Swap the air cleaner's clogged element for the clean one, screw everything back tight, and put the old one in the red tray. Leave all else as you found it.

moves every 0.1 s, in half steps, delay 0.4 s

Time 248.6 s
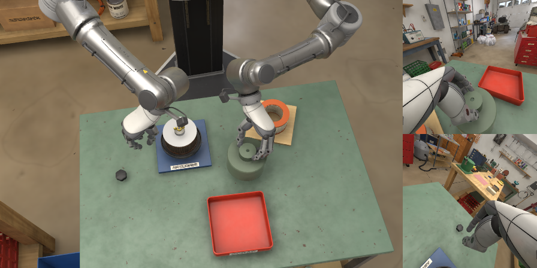C562 R452766380500600500409500459005t516535634i517565635m507547580r489544571e411683441 L527782382472589464420499561042t514480634i525422636m507422635r489432630e592739466

Lt503465489r500498500
Lt503465489
Lt503465489r500501500
Lt503465489r500503499
Lt503465490
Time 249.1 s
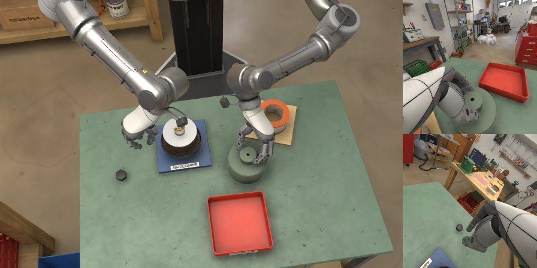C562 R452765380500600500409500459005t516535634i517565635m507547580r489544571e412683441 L527787382472589464420500560042t514480634i525422636m507422635r489431631e592742466

Lt503465490r499500500
Lt503465490r500499500
Lt503465489
Lt503465489
Lt503465490r500501500
L498498502t501482496i499512497m500506498
L498496502t500501500i500501500m500501500r499500500
Li500499500m500499500r500499500
L500496502r500498500
Lt500499500i500499500m500499500r500498500
Li500499500m500499500r500498500
L500482502t500503500i500495500m500495500r500494500
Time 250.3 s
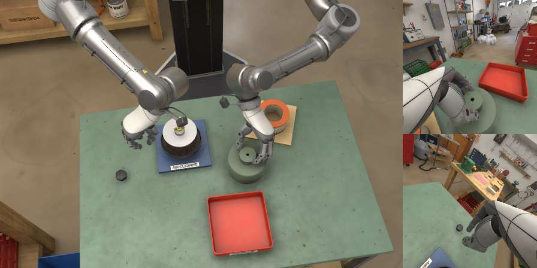C562 R452765380500600500409500459005t516535634i517565635m507547580r489544571e412683441 L527787382472589464420500560043t513481634i525422636m507421635r489432630e592742466

L500454502t499505500i500492500m500492500r500487501
R510496510 L504440507498502500500t499508500i499490500m500490500r500482501
R527494525 L507450517496506503500t499508500i499490500m500490500r500484501
R547490542 L516466529495514505500t499508500i500490500m500489500r500485500
R566488554e542486498 L527480544493524507500t499508500i500490500m500489500r500487500
R575488560 L531488551492530510500t498509500i500490500m500489500r500487500
